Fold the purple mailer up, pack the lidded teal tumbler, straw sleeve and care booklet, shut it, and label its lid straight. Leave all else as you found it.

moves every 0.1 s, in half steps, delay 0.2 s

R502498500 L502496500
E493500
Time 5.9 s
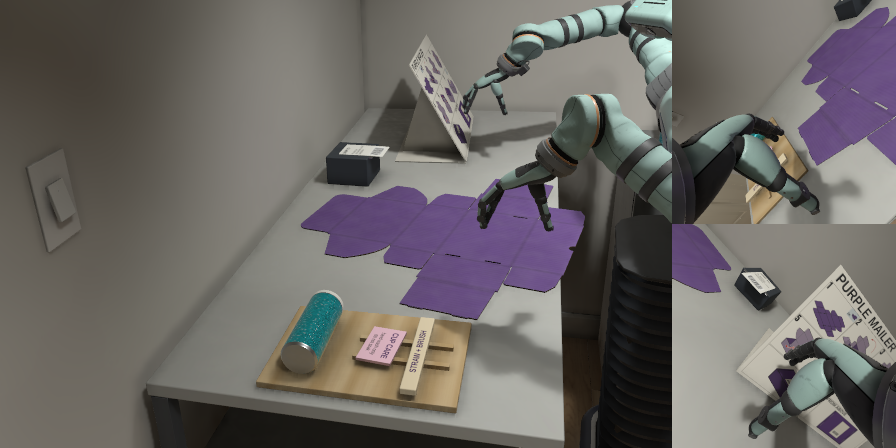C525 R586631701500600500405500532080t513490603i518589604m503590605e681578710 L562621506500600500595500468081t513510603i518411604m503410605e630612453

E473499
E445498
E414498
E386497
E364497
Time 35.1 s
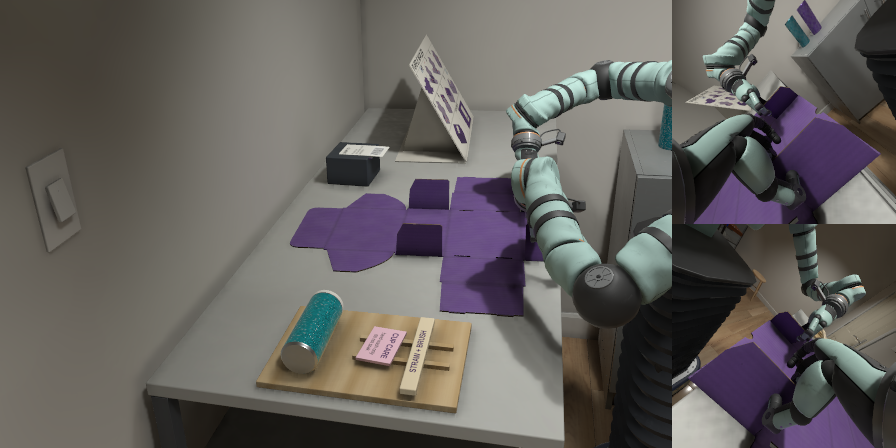C525 R592655600497598482481482404029t513512590i513569591m505537563e653608675 L585655566504598517481517403029t513488590i513431591m505463563e585631465

R500534480488500502500m500499499 L507536515512500498500
R498524488492500501500m500499499 L502526512510500498500
R499512492 L501512506
R501502496t500501499 L502504502t500499500
R502486498500500500500 L502486502500500500500e497500505
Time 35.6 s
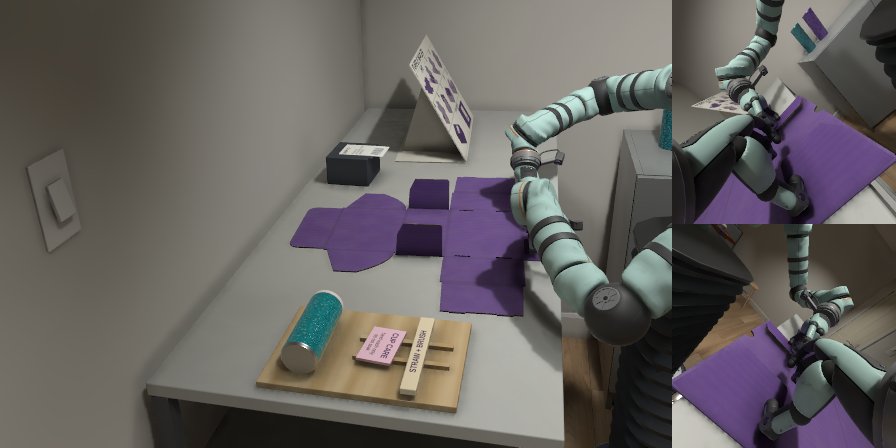C525 R592661595495596474482473405033t513507591i513569591m505537563e653617672 L587661570505596526481527406033t513493591i513431591m505463562e591640468

R500464500502500500500 L500464500496500501500e485484507
R503444507508500499500t500501499 L500444492492500501500t500499499
R507436515512500498500 L500436480490500502500t500499499
R509436529512500498500 L498436466488500502500t500499499
R509440539512500498500 L492442457488500502500
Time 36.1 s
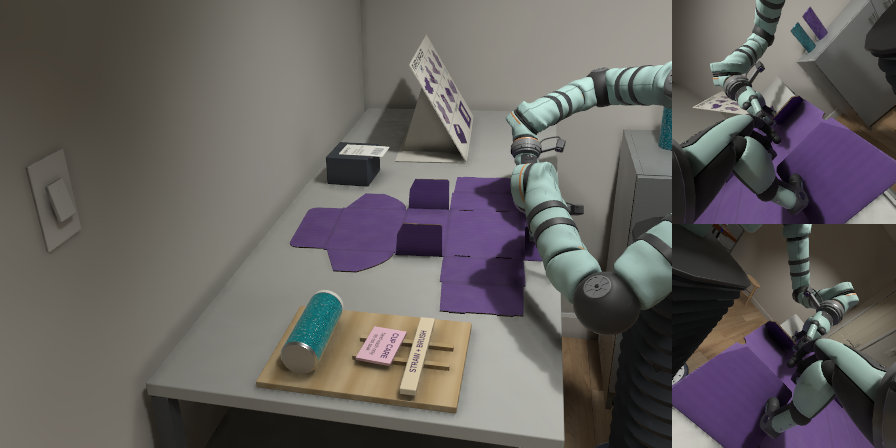C525 R592653597496598478481478404031t513509591i513569591m505537562e652611674 L586653569504598522481522404032t513491591i513431591m505463562e587636468

R502460544508500499500 L484460456492500501500t499500500
R493480548t499500500 L475478456
R484484566502500498500 L461484442498500500500
R479484585504500497500 L448484428496500501500
R478496592504500499500 L445496421e521486449
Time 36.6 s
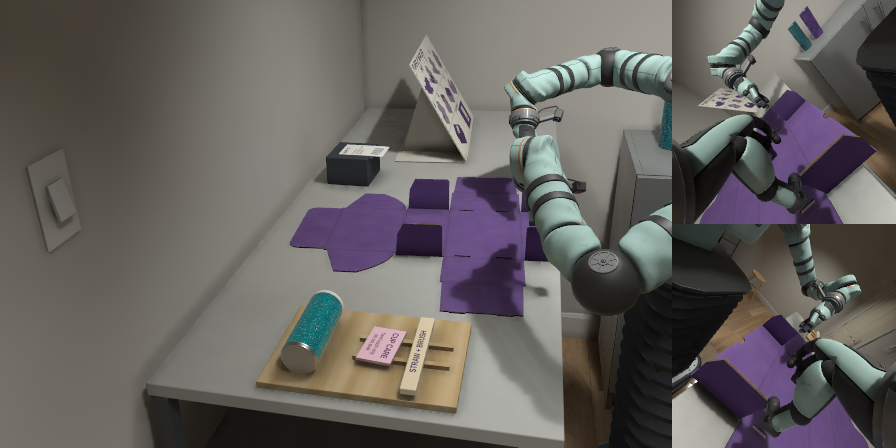C525 R592642609497599485481485403030t513510591i513569591m505537562e656600677 L581642557502599515480515403031t513491591i513431591m505463562e583623461

R478510592504500499500 L445510421496500501500e526498454
R478522592506500499500 L445520423
R478526590 L445526425496500501500
R476528590506500499500 L443528425494500501500
R478530590 L445528425494500501500
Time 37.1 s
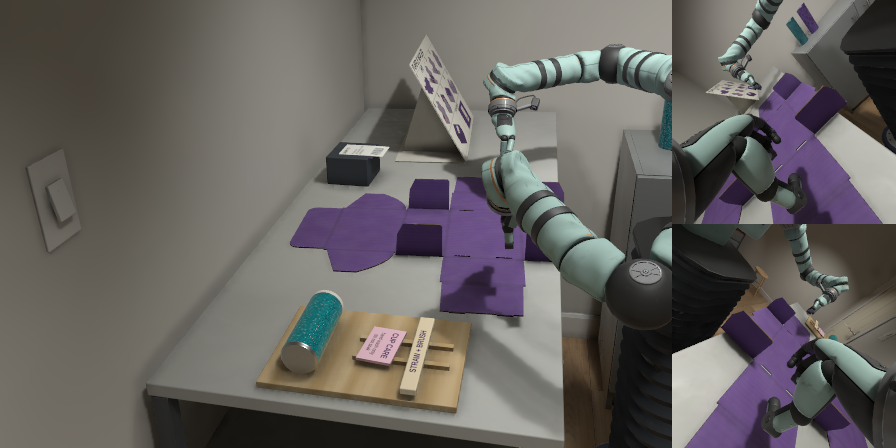C525 R585644635498599488481488403030t512510591i513569591m505537562e659598677 L565644536502599512480513403031t513491591i513431591m505463562e589619446

R481538585506500501500 L450534426496500501500
R486542576 L459540434496500501500
R496542554504500499500 L475542452
R502540532e484516493 L490538469
R503524514 L499522484
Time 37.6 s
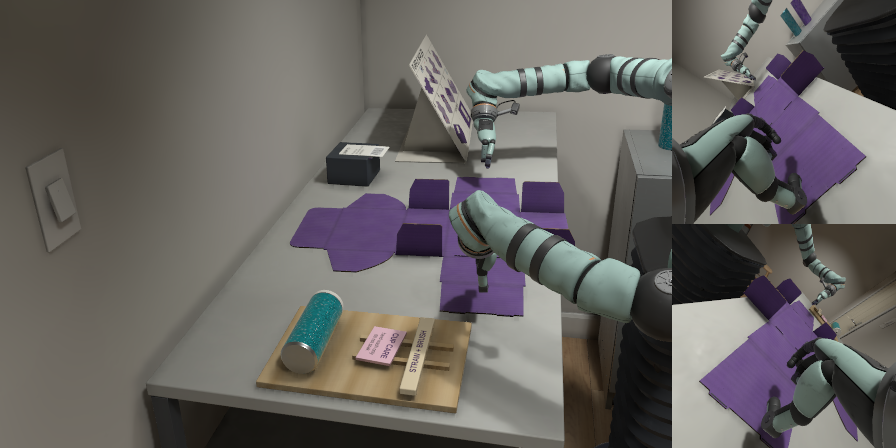C525 R580654658498600490481490402030t512510591i513569591m505537562e654604676 L552654517502600509480509402031t513491591i513431591m505463562e594619440

R502506502
hold
hold
hold
hold
L500498502
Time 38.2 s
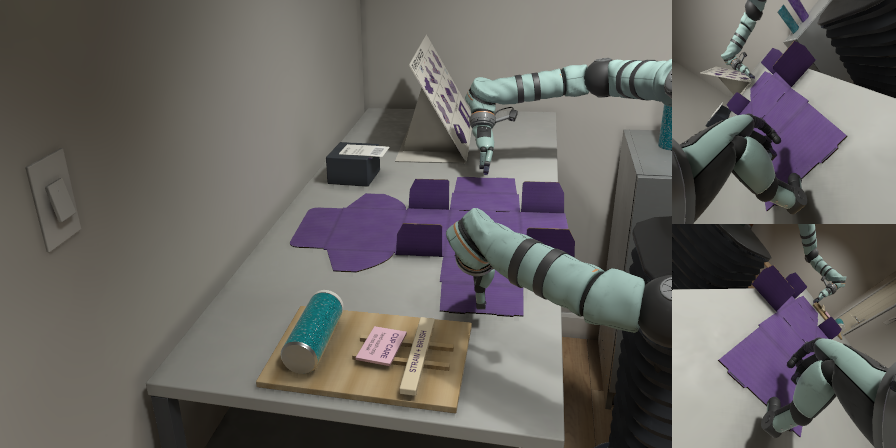C525 R580659661499600492481491402030t512510591i513569591m505537562e653606675 L551659514502600508480509402031t513491591i513431591m505463562e596621439

hold
hold
hold
R502512500 L500512502
R502526502 L500528502
R500526502 L502526502
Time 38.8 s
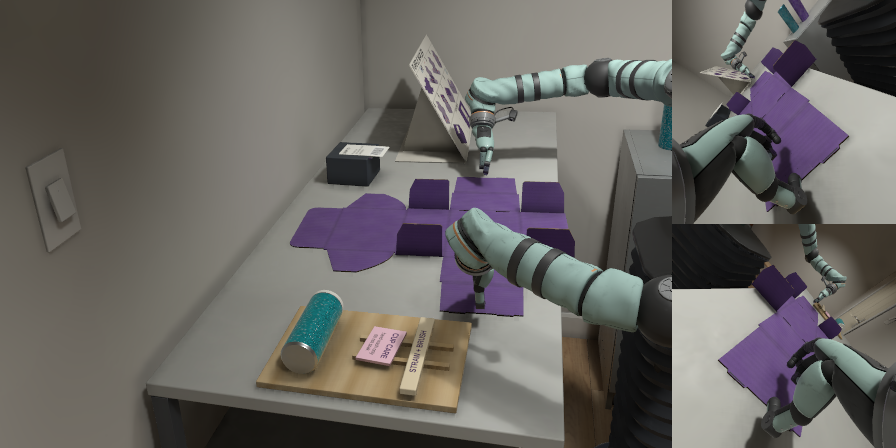C525 R580659661499600492481492402030t512510591i513569591m505537562e653606675 L551659514502600508480508402031t513491591i513431591m505463562e596622439

R499516496 L503516504
R500506488 L504506509
R501498484 L505500515
R501496486t501500500 L504498511
R501494494 L503494506t500499500
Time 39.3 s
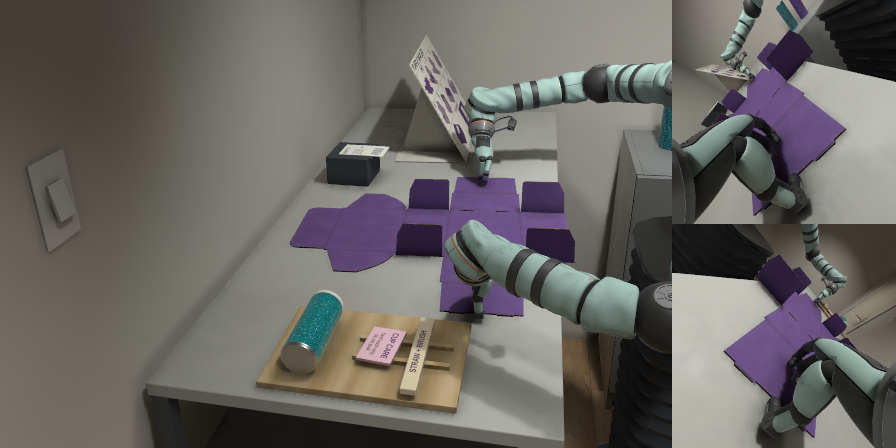C525 R580664660499600492481491402030t512510591i513569591m505537562e652609674 L551665516502600508480508402031t513491591i513431591m505463562e596625441

R499484496 L503484504
R499470494 L503470504t500497499
R499452486 L506454509
R500438478t499503499 L507440517t500496499
R495432464 L510432533
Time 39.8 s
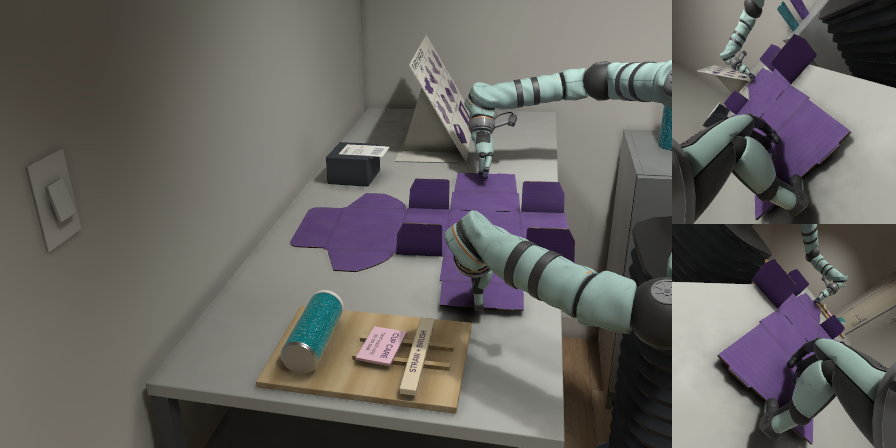C525 R579660659499600492481492402033t514507592i513569591m505537562e652608675 L551660517502600508480508402033t513493592i513431591m505463562e595623441

R493434450t499505498 L513432548t499495498
R488442435 L516442562
R486456427t499506498 L516456572t499495498
R486478423e479494494 L516478576
R486498425 L516498576
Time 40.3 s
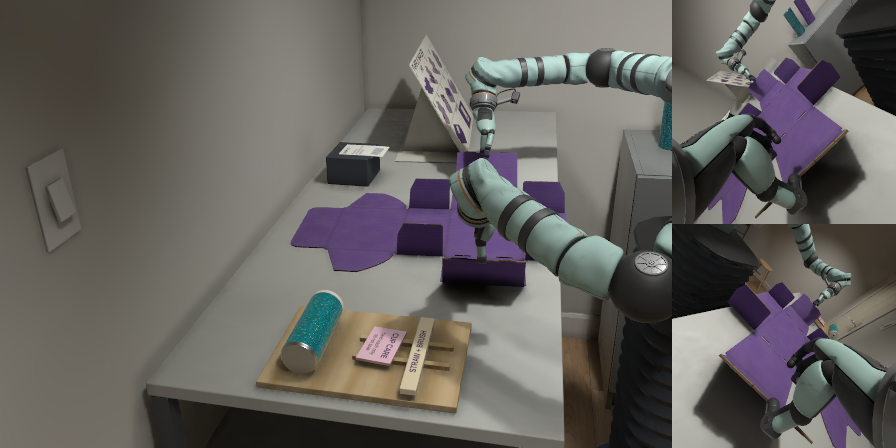C525 R577643647498600493481493402030t513509591i513569591m505537562e652600675 L553643529501600508480508402030t512490591i513431591m505463562e589615445

R488520437 L514520563
R490534457t501498500 L508534541t501502500
R498524500t501495501 L498526500t501505501
R506508542t502490502 L488512459t502510502
R510484555t501492501 L487488443t502510501
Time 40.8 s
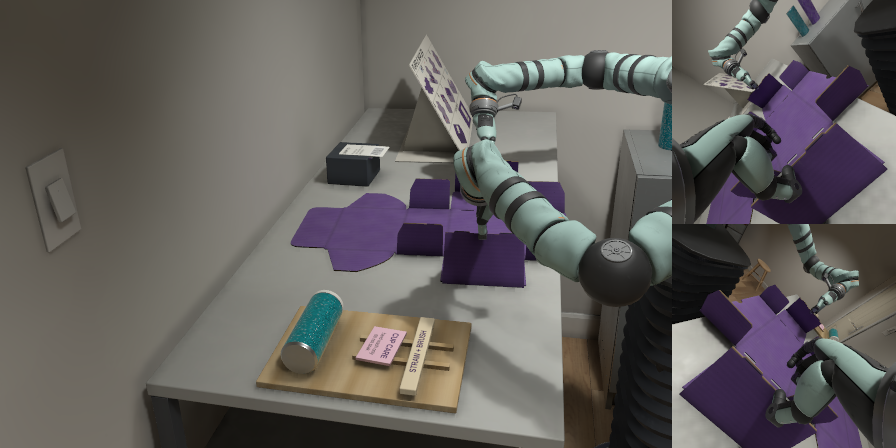C525 R575643632498600493481492402021t511519588i513569591m505537562e647601674 L557643544501600508480508402020t511480588i513431591m505463562e582617456

R516466552 L496466444
R514448534 L503448461t501504500
R509442515t501500500 L503442481t499500500
R503464504t500501500 L499464494t499498500
L498488498
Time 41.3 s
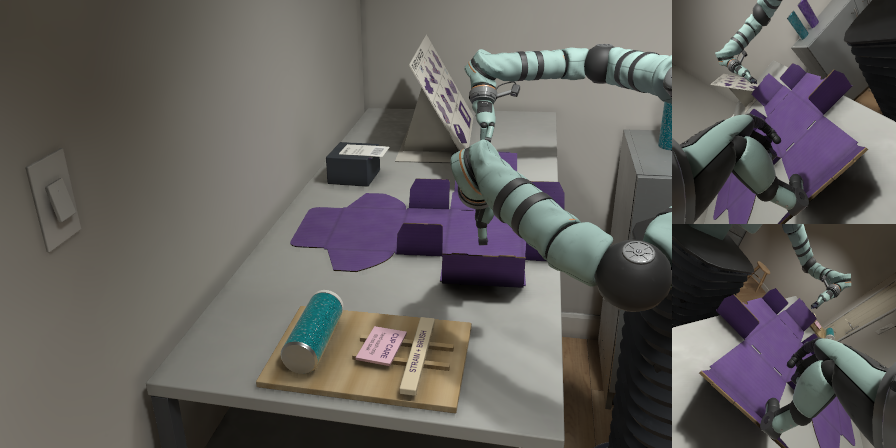C525 R577636644498600492481491402031t513508591i513569591m505537562e651598676 L554637532501600509480509402033t514493591i513431591m505463562e586613447

hold
hold
hold
hold
R504496499 L504498497
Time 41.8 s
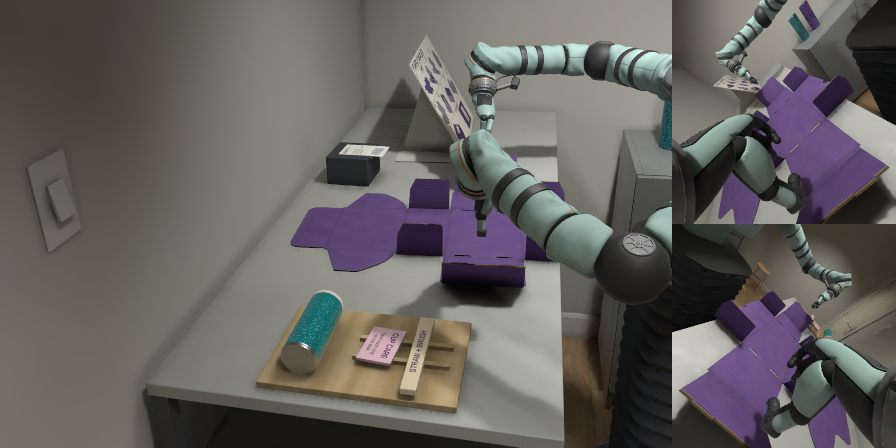C525 R576634644499600492481491402031t513509591i513569591m505537562e651596676 L554634532502600508480508402031t512490591i513431591m505463562e585610447

hold
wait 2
Lt501501502i500498504m500500503
Lt502506509i501491511m499499517
Lt502514512i502484512m498481535
Lt498517509i503486508m498454538
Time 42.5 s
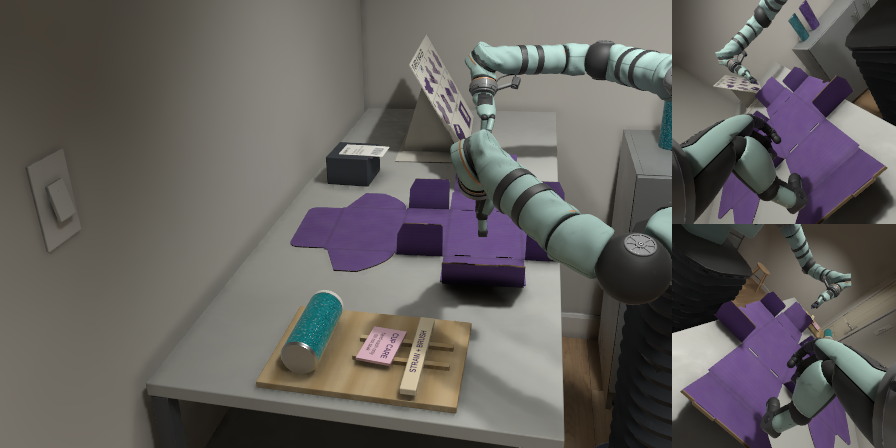C525 R577634645499600492481491402030t513509591i513569591m505537562e651596676 L554634531502600508480508402032t513491592i513429594m505464564e585610447

Lt499514504i504490502m499454525
Lt500507501m500464509
Lt500503500i502498500m500483500
hold
hold
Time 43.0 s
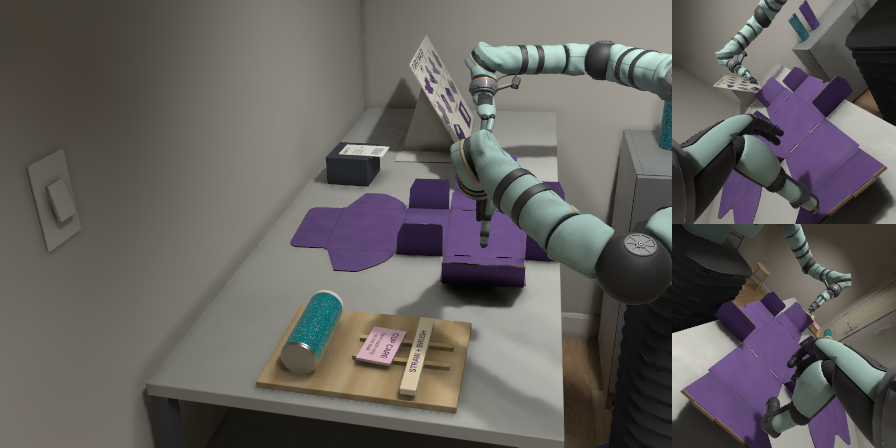C525 R577634645499600492481491402030t513509591i513569591m505537562e651596676 L554634531502600508480508402081t513510603i517411604m503415606e585610447

Ri500501501
Rt501497505i500505507m500501507
Rt502491511i502512512m499510527
Rt499485512i503514511m498534540
Rt498484507i504514505m499546533
Rt499489502i504508501m500542517
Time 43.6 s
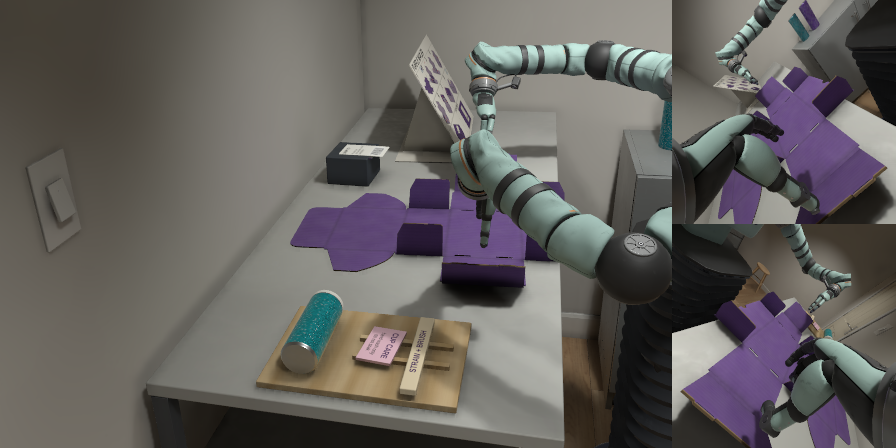C525 R577634645499600492481491402042t514504599i513579601m504539580e651596676 L554634531502600508480508402081t513510603i517411604m503411605e585610447

Rm500523503
Rm500512500
Rt500499500
hold
hold
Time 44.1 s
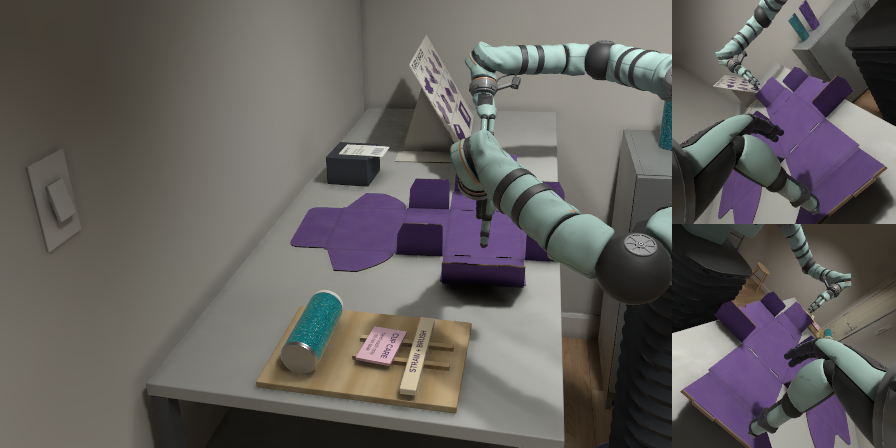C525 R577634645499600492481491402080t513490603i518589604m503588605e651596676 L554634531502600508480508402081t513510603i517411604m503411605e585610447

hold
R510496486t500501500i500496501m500498500 L496496511t500499500i500504501m500502500
R519496472t500507501i500488501m500493500 L487496527t500493501i500511501m500508500
R532496451t500511501i500484501m500488500 L475496550t500488501i500515501m500513500
R542494431t500515501i500486501m500488500 L464494570t500485501i500513500m500513500
R550494421t500513500i500487500m500488500 L458492579t500487500i500512500m500512500
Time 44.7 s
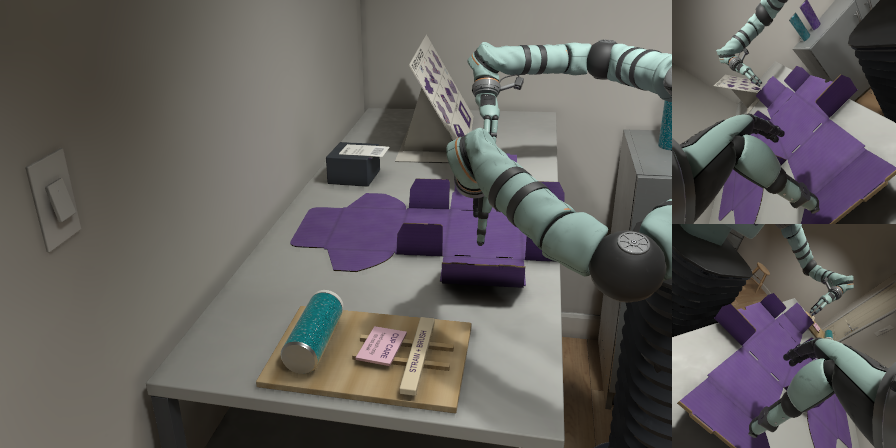C525 R579633642499600492481492402080t513492604i518585605m503587605e653595676 L552634534502600508480509402081t513508604i517415605m503413605e583610450

R554494419t500512500i500488500m500488500e523484506 L456494581t500488500i500512500m500512500
R559500422503500504500t500512500i500489500m500488500 L452498578500500508500t500488500i500512500m500512500
R564506427508500509500t500512500i500488500m500488500 L444504571496500513500t500488500i500512500m500512500
R570514438510500512500t500511500i500488500m500488500 L440514558495498517500t500489500i500512500m500512500
R570522450511500514500t500510500i500494500m500488500 L442522548494498521500t500490500i500505500m500512500
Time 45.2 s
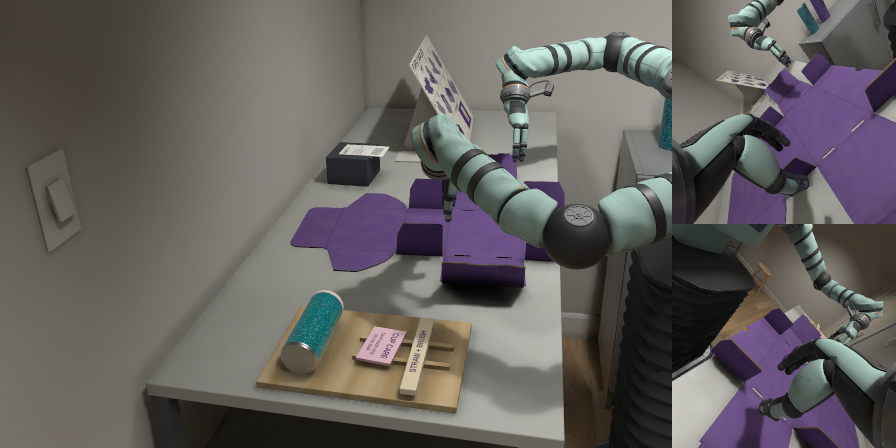C525 R592633621497600494481493402042t513511605i518563605m504568605e661591678 L540634556501600507480507402042t513489605i517436605m503433605e574609473

R552530464508500511500t500509500i500495500m500495500 L457530532495498519500t500491500i500505500m500505500
R530536478505500507500t500504500i500498500m500494500 L475538517498498513500t500496500m500504500
R514540489t500504500 L487540505499500506500i500501500m500501500
R505538495t501506498i500495498m500496499 L496538499t500494498i500505498m500504499
R502528498t500502500i500499500m500499500 L502530498t500498500i500501500m500501500
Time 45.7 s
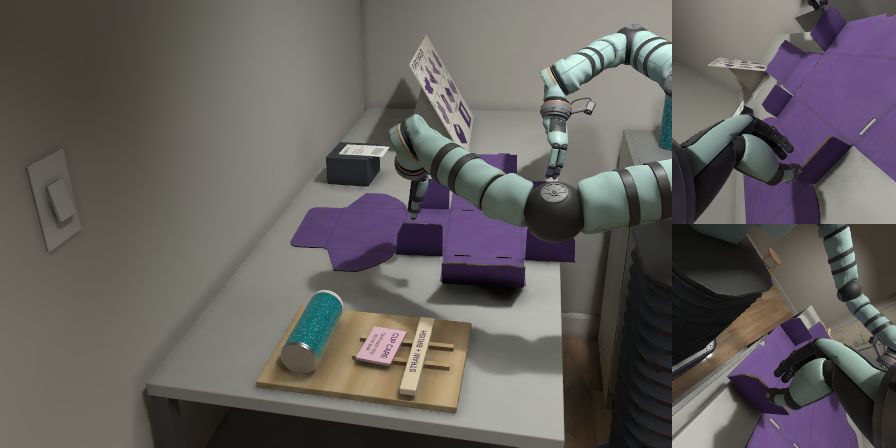C525 R606641610486599503480500402016t513525605i518552606m504555606e669588679 L526641567487599503480500402016t513475605i517447606m503446605e572609490

R502516498i500501500 L502518498t500494498i500504499m500502499
R504506497 Lt501490497i500506498m500503499
Lt500501500i500499500m500499500
Lm500499501
Lt499507502i500495502m500498501
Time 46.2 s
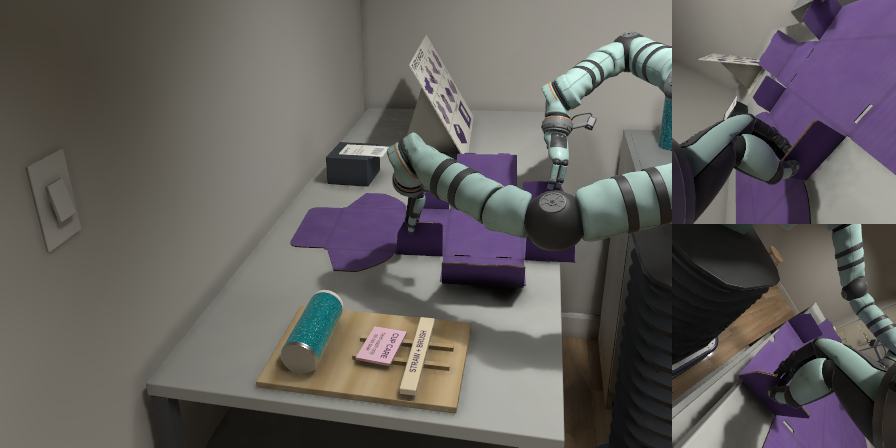C525 R606649610486599503481500402011t513527605i518551605m504552606e668592679 L525649568486599502480500402006t513469603i517452604m503450604e573613491

Lt500503501
Li500499500
R500498498
L501496496
R500496498
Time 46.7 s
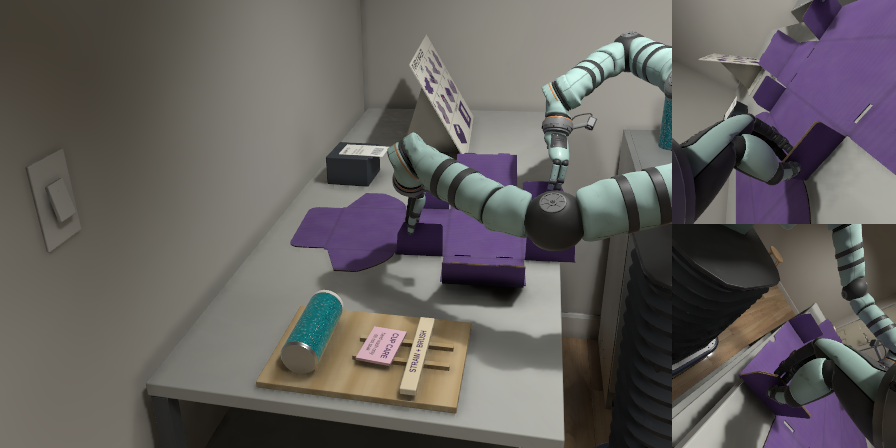C525 R607649610487599503481500402012t513527605i518552605m504552606e668592679 L525649568486599502480500402012t513473604i517448605m503448605e573613491

hold
hold
hold
Rt500506500i500495500m500494500 Lt500495500i500504500m500505500
hold
Rt500506500i500495500m500494500 Lt500495500i500504500m500505500
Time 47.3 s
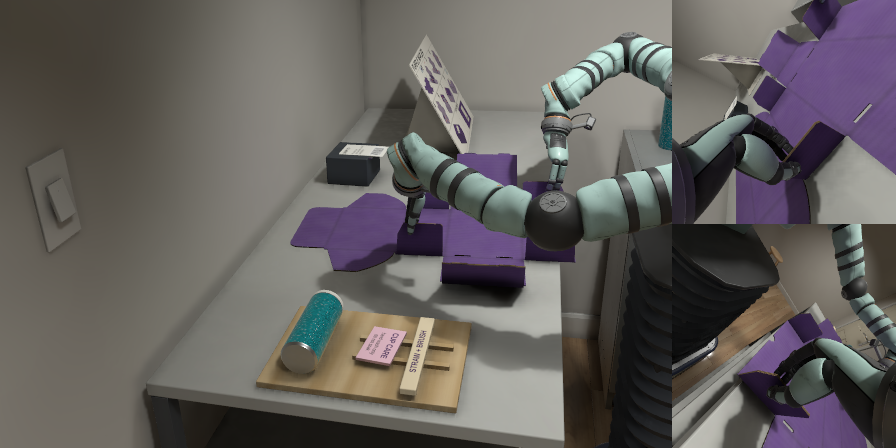C525 R606648610486599503481500402012t513527605i518552605m504552606e668592679 L525649567486599502480500402012t513473604i517448605m503449605e573613491

Rt500506500i500495500m500494500 Lt500495500i500504500m500505500
Rt500504500i500495500 Lt500495500i500504500m500505500
Rt500507498i500496499m500497498 Lt500499500i500504500m500502500
Rt502520491i499490495m500494496 Lt500499499i500504500
Rt504531482i498483490m501490493 Lt501486494i500507497m501505497
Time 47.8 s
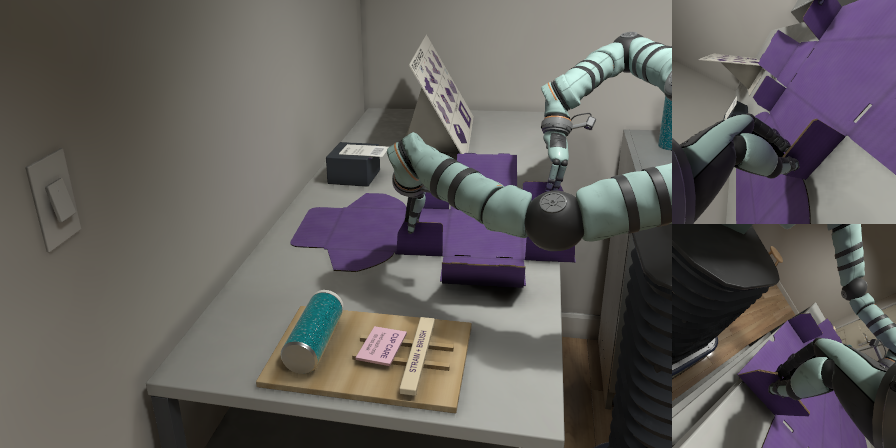C525 R606648610486599503481500402000t513532606i518545606m503545607e668592679 L525648567486599502480500402001t513468605i517454605m503455606e573613491

Rt505533480i498480489m501488493 Lt503473487i499514493m501509495
Ri498479489m501487493 Lt505465480i498519488m501512493
Lt504467481i498519489
Lm501512493
Rt505532481i498479488
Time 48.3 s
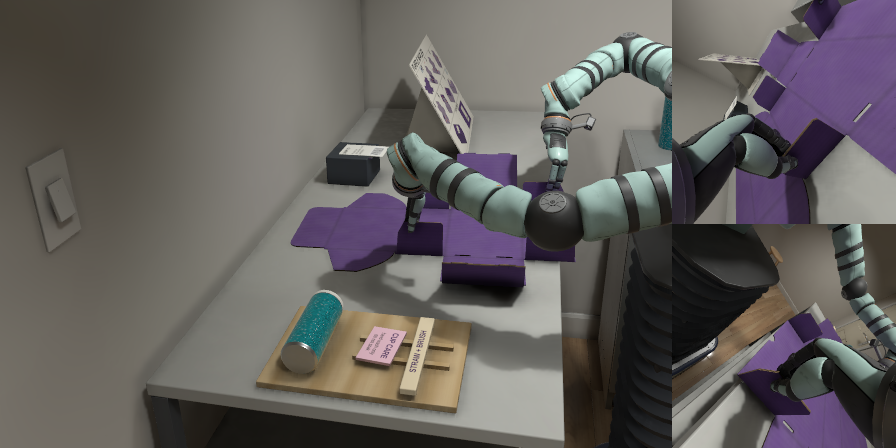C525 R606649610487599503481500402000t513535604i518544605m503545606e668592679 L525649567486599502480500402000t513465604i518456605m503456605e573613491

hold
hold
R497494494497500486500 L507494503503500514500
R492490489495500472500 L514490508505500528500
R485486486494500469500 L518488507506500533500
R481484487494500467500 L520486507509498535500
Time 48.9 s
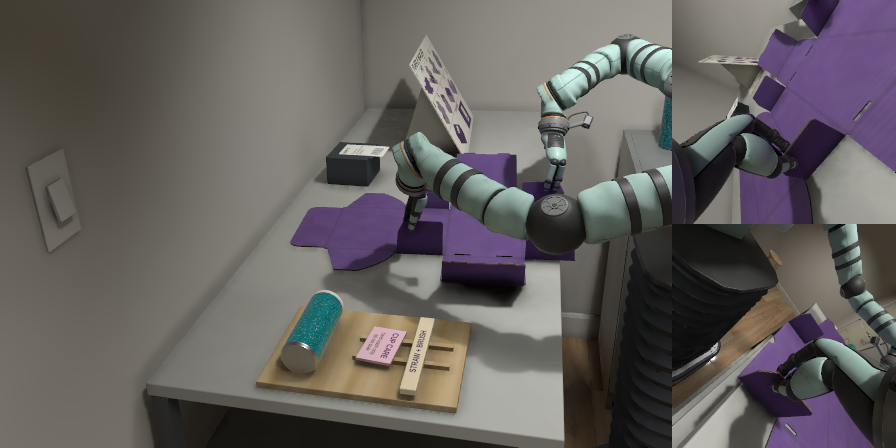C525 R606648609494600501481500402000t512535604i518544605m501544605e666593679 L526648568479598504480499402000t512465604i518456605m501456605e573614489

R480482490493500465500 L523484506509500535500
R476482492495500464500 L527484503509502535500t506469482m503514492
R475486495494500467500 L531488500509500535500
R473488497494502471500m503487492 L532490498509500535500
R472492501495502474500 L534494496506500533500
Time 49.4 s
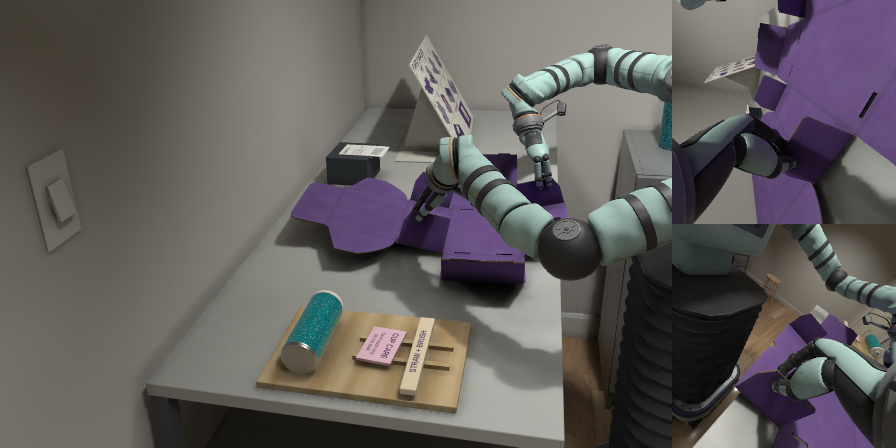C525 R601644607527596495481500402000t512535604i518544605m501544605e651598675 L530645570448585510480499402000t512465604i518456605m503455606e576619479

R470496504496500476500 L536496495506502531500
R469498506497500482500 L535498493507502525500
R467500508498502488500 L537500491505500517500
R465502511499502492500 L539500489502500512500
R464506515t503531482 L539502489501502506500
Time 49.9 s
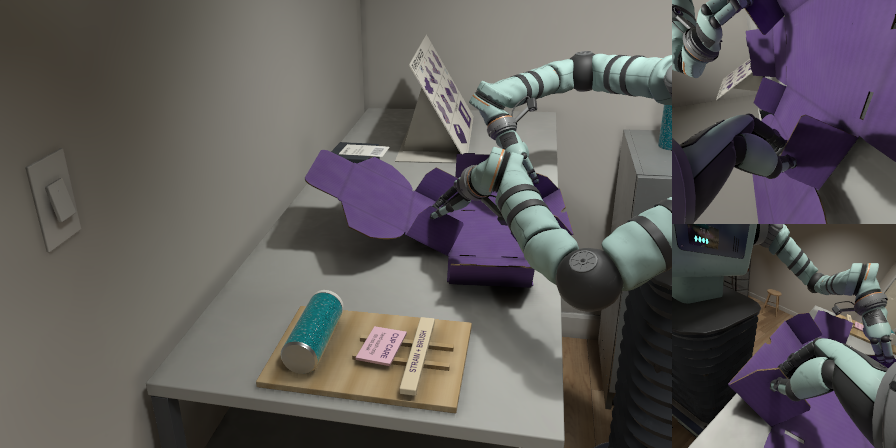C525 R593643607547588491482500402000t514536604i518545605m506546606e639600670 L538644569427566514481500402000t512465604i518456605m506455606e581628472

R464508517503502507500 L538504487
R467510518505502513500 L538508485499500496500t508470483m499515491
R469512518503500518500t503530483m498483490 L536512485496500491500
R474514515503500518500 L528516489496502489500i498521488
R485512509504500511500 L515516493e509508496
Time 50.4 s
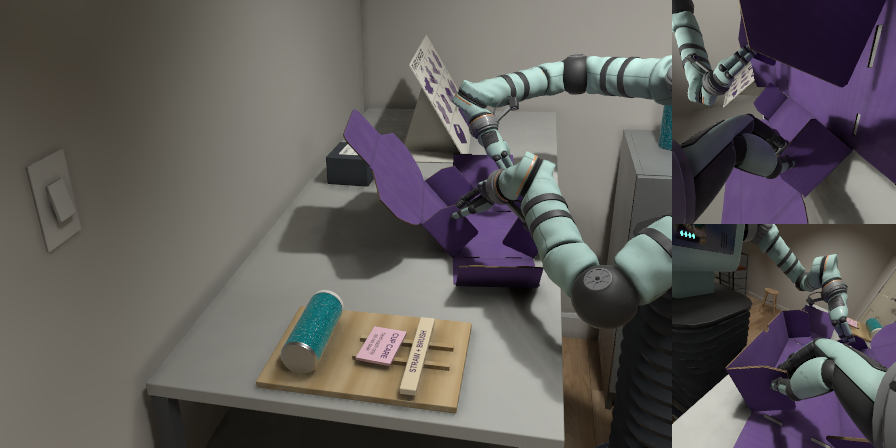C525 R584643611545589491481500402000t513536604i518544605m506547607e633601667 L548643565424563515481500402000t510464603i518455605m504455606e585632467

Lt507470482m502512493
hold
hold
R500506502t505531482i498481489
hold
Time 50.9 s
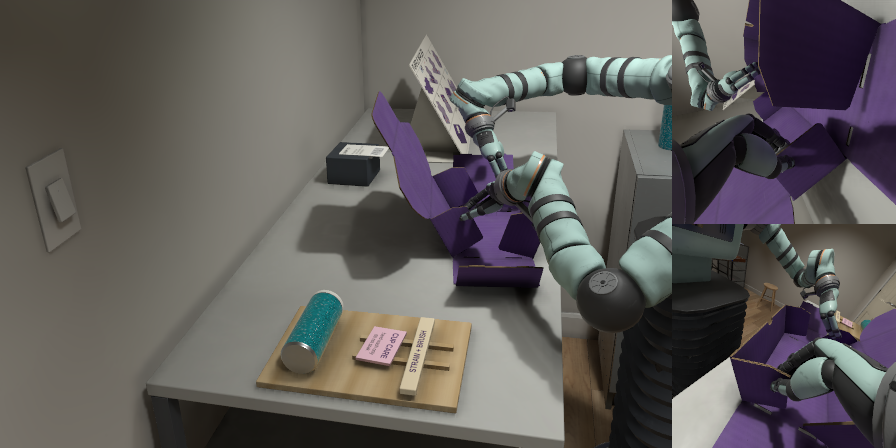C525 R581644612540592493481500402000t513535604i518544605m505546607e632602666 L551643564426565516480501402000t510463603i518454605m506455606e586633465

R500506502501500504500 L499512496497498496500t507471483m498514492
R500508502501498508500 L503514493
R500508500502496512500 L508514490499498496500
R498510500503494518500 L514516485502496498500
R496512501504494520500 L517518485504496497500
R496512503503494516500 L520518486504500497500
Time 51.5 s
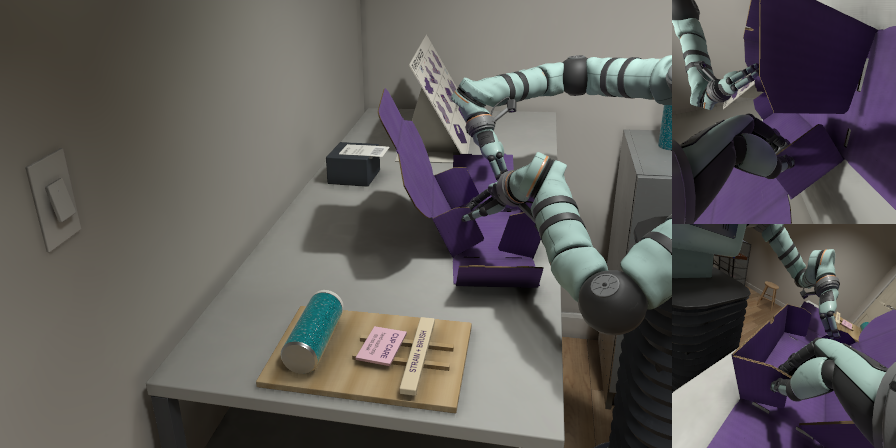C525 R581644612536593494483500401000t512535604i517544604m505546607e633602666 L553644563426565515481501402000t510463603i518454605m505455606e587634465

R493514505502496512500t506531482i499481490m500483489 L518520488502504498500
R489518508 L519522490503506495500
R489516508 L515520491503506495500
R491514508 L511518492501504496500
R495512507 L507514495500502500500
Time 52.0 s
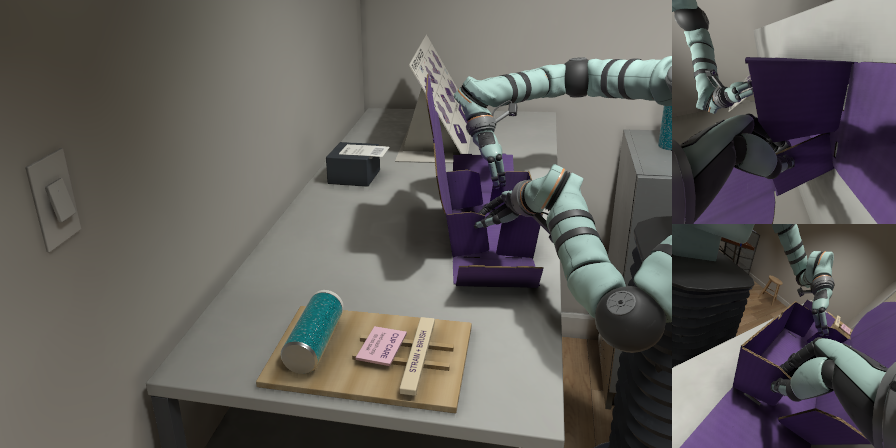C525 R578646613525597496487500401000t512535604i517544604m503546606e634603667 L559647560426564520480507402000t510463603i518454605m505454606e592638460

L502510498500500510500
L500506498501500516500
L500506498501500516500
L500506498501500514500
hold
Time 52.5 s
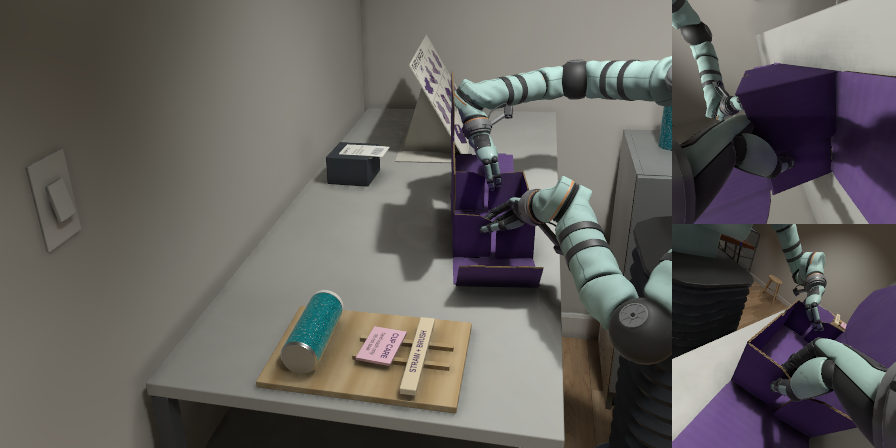C525 R576647614525597497487500401000t513535604i517544604m503545606e633604666 L560648559421557523477507403000t510463603i518454605m505454606e596641457

hold
R504500501t504526486i499484492m501487492
R504496501t501510496i500494497m501495497
R506490499t500499500i499500500m499500500
R508482499i499501500m498501500 Li498521489m500514493
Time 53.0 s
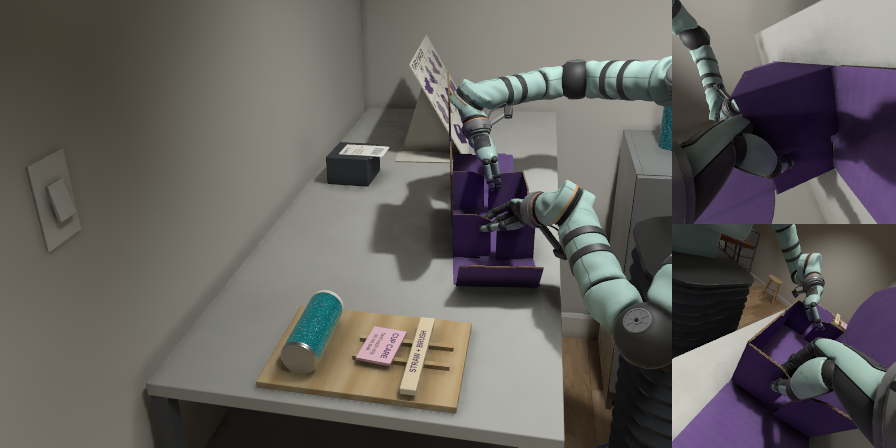C525 R576647614525597497487500401000t513535604i517544605m504545606e633604666 L560648559419554523477507403000t510463603i518454605m505454606e598642457

R504470499t500499500i499502500m499502500
R500458502t500499500i500502500m499503500 L500508498
R501448516501510504500t500495500i500505500m499506500
R505448536499522506500t500489499i500511500m500510499e535464524
R511464559498536511500t500485499i501516500m500513499
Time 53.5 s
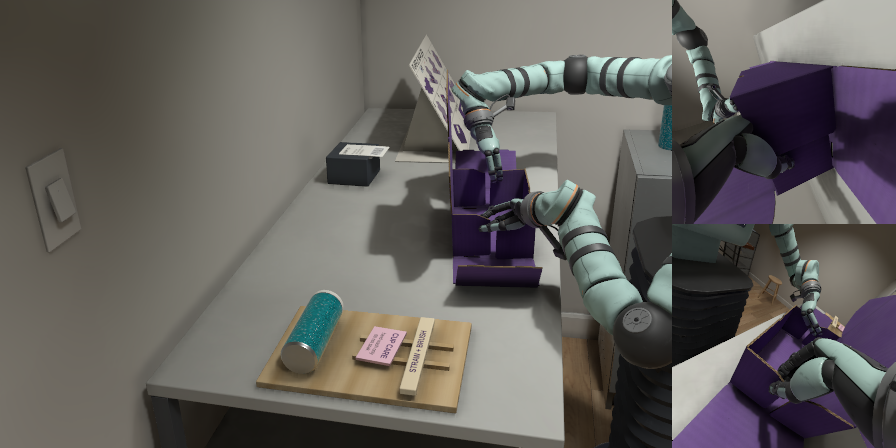C525 R577641615524597497487500401002t513532605i517547605m503547606e634601667 L560648559419554524476507403000t509463603i517454605m500454606e598642456

R515484579498548513500t500483500i501519501m501514500
R518492586499554514500t500484500i501517500m500516500 Lm504514491
R518494584499554514500i500509500
R517496580498554513500m500507500
R517498578496554509500t500497500
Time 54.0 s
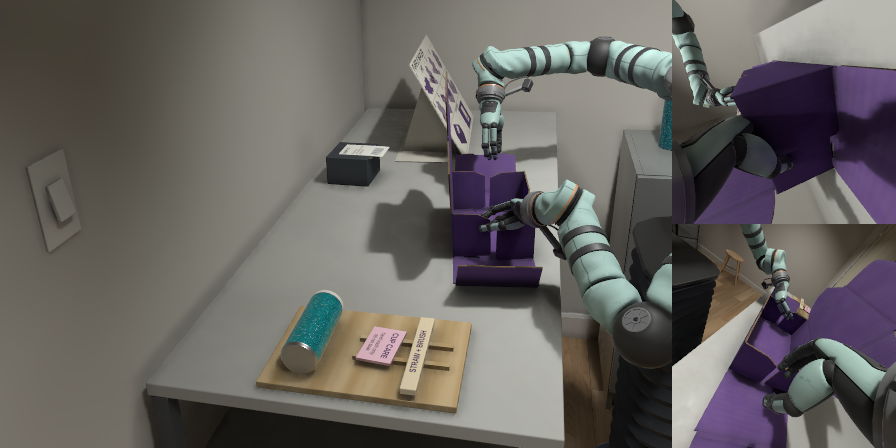C525 R579634632511599489452496413040t513513604i518568606m503565606e654592676 L560648559419554524476507403000t509464603i517454605m501454606e597642457

R516504576492552501500
R518510572489552496500
R517514570488554492500
R516516566486552490500
R514528554486546490500
